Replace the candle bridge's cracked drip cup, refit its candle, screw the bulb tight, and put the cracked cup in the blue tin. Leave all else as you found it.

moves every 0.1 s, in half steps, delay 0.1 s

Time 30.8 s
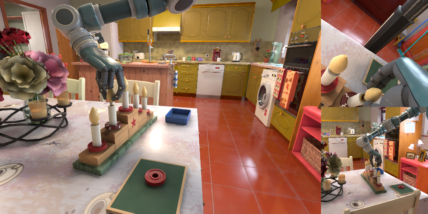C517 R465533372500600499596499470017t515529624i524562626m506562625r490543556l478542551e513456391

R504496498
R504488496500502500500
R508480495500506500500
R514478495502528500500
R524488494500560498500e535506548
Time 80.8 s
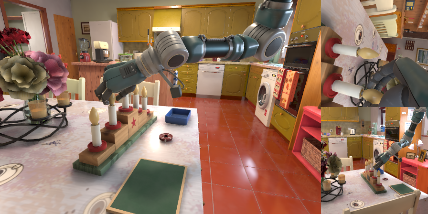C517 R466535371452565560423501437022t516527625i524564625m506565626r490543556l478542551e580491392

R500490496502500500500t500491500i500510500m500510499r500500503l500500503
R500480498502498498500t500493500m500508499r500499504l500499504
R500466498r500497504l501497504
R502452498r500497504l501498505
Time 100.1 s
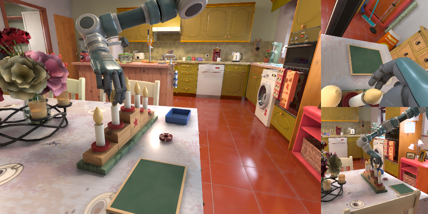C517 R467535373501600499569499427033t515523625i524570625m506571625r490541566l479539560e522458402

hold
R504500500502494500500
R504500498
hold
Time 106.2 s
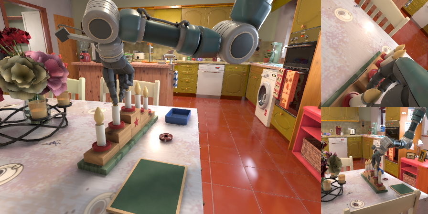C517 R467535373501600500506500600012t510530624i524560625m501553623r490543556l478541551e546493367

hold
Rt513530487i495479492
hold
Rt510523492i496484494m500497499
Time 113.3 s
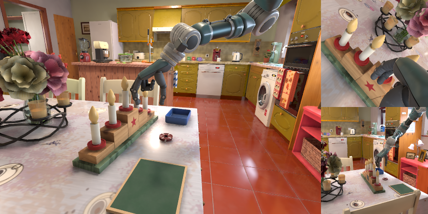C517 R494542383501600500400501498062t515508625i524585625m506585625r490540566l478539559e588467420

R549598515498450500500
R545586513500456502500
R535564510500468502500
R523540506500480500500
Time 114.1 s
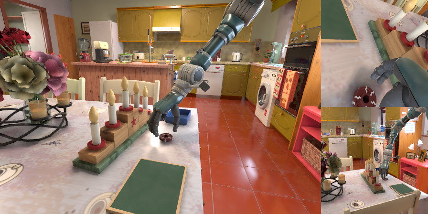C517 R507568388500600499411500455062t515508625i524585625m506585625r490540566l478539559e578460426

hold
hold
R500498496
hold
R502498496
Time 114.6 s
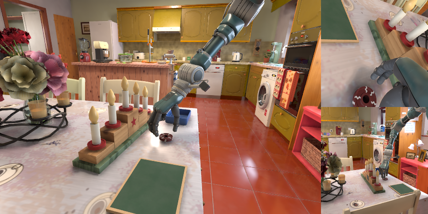C517 R507568388501600499411500455062t515508625i524585625m506585625r490540566l478539559e578460426

hold
hold
R502512498t500504500i500495500m500495500
R502524498
R502530498t500504500i500495500m500495500
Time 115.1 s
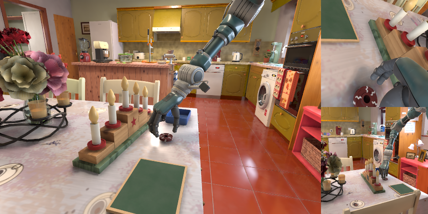C517 R507569388501600499411500455057t515510625i524583625m506582625r490540566l478539559e578460425

R502528498t500504500i500495500m500495500
R502518500t500504500i500495500m500495500
Rt500504500i500495500m500495500
Ri500495500m500495500
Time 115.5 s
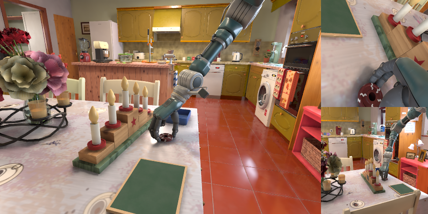C517 R507573388501600499411500455049t515513625i524576625m506576625r490540566l478539559e575463424

Rt500505500i500495500m501495500
Rt499500500i500495500m501500500
Rt500506499i500499499m500499499
R504504498t500512499i499497499m500497499r500500497l501500498
R504496498t500517498i499495499m500494499
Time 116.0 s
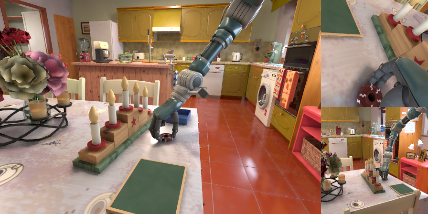C517 R507573388501600499411501455045t516513624i524573625m506573625r490540566l478539559e575463424

R502486498i499494499m500494499r500500497l501501497
R502464502t501515498i499492499m500492498r500500497
R507446510500498500500i499491499r500500497l500500498
R511454519500494500500r500500497l500500498
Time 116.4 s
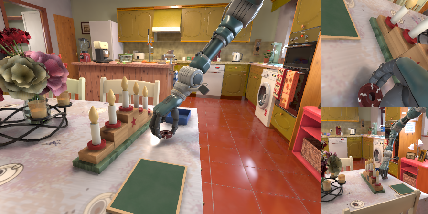C517 R507569389501600499411500455043t515515624i524573625m506573625r490540562l479540556e576461425

R512474527500488500500t501515498r500500497l500500498
R512488533500486500500
R513488539500486500500r500501498l500501498
R517488543500486500500
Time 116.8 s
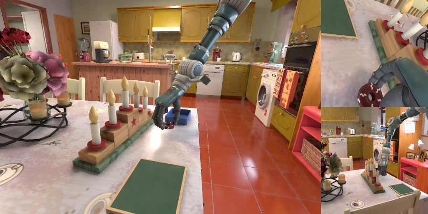C517 R510564395501600499415500448043t515515625i524573626m506573625r491540559l479540554e571450431

R522486555500482500500e455450511
R529486564500478500500r499501499l500501498e469458508
R533488576500474500500e476466506
R535490592500468500500e484480503
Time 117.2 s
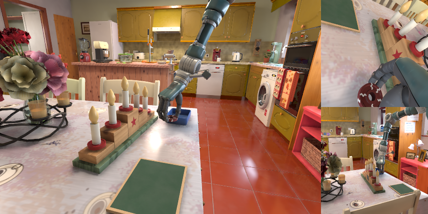C517 R514561407500600499422499437043t515515625i524573626m506573625r490541557l478542551e563439434

R537496604502466498500t502515498r500501499e496496500
R539504603502468498500e498516496
R535508592500472498500e491526489
R525508564500478500500
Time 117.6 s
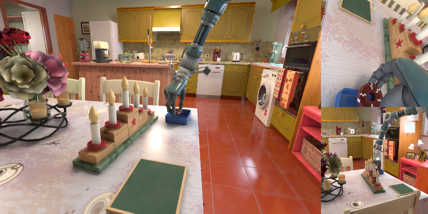C517 R520560426500600499436500423043t516515625i524573626m506573625r490542556l478542551e561437434

R515504537500486500500
R507502514
hold
hold
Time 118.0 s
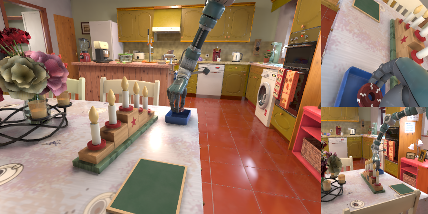C517 R524562436501600499445500416043t516515625i524573626m506573625r490542556l478542551e560441432

R500512500
R498526504
R498538502
R500542500
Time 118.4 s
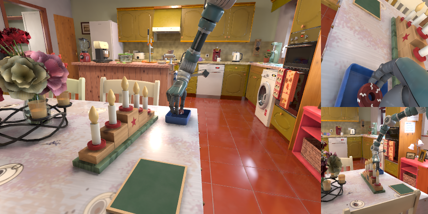C517 R523565437501600499445499416043t516515625i524573626m506573625r490542556l478542551e558444431

R502538498
R502528496
R502512496
R504506496
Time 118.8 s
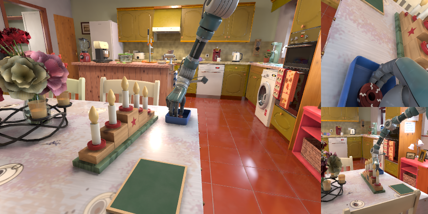C517 R523572437501600499445500417043t516515624i524573626m506573625r490542556l478542551e556454426

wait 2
Rt500512499i499494499m500494499
Rt500504500i500498500m500498500
R504506496500502500500t500499500i500501500m500501500
R504504498t500499500i500501500
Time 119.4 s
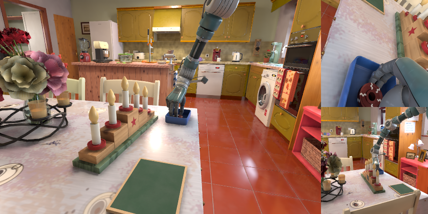C517 R523572437501600499445500417043t516515625i524573626m506573625r490542556l478542551e555454426

R504496498t500498500i500502500m500502500
R502482496500498502500t500497500i500503500m500503500
R502460496t500495500i500508500m500508500r500499501l500499501
R502438498t500497500r500497503
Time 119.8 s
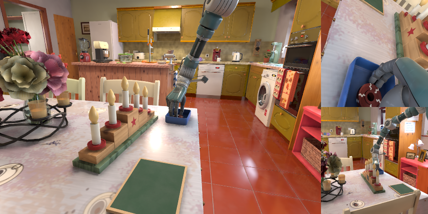C517 R523570437501600499445500417050t516512624i524576626m506576625r490542556l478542551e556452427

R506418496500498500500t499500500m500504500r500499506l501498505
R510406495t500502500i499501500r500499505l501499504
R525404490l501498504
R541416487r500500502l500499504
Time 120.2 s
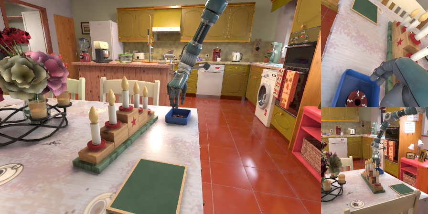C517 R524556437501600500445500416057t515510624i524582626m506582625r490540561l479540555e563436435

R543440485t500501500r500500502l500500504
R529462490r500500502
R514482493r500500502
Rr500500502
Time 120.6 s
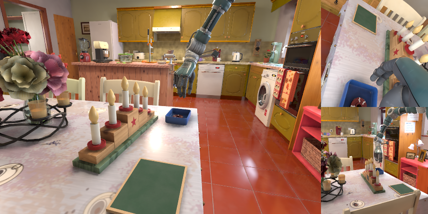C517 R531543434501600500445500416055t515511624i523582626m506582625r490540564l478539559e576424438

hold
hold
hold
hold
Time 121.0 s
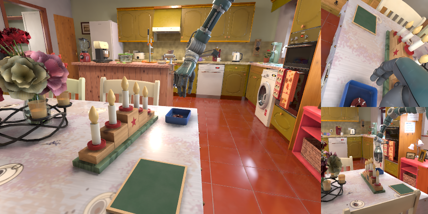C517 R531543434501600499445500416055t515512624i523582626m506582625r490540566l479539560e576424438

hold
hold
hold
hold
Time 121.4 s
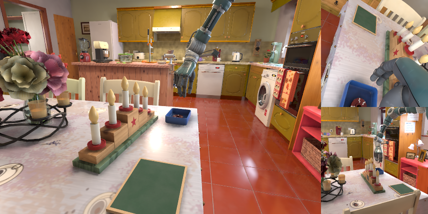C517 R531543434501600499445500416055t515512624i523582626m506582625r490540566l479539560e576424438

hold
hold
hold
hold
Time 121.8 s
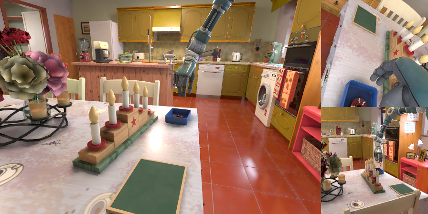C517 R531543434501600499445500416055t515512624i523582626m506582625r490540566l479539560e576424438

done
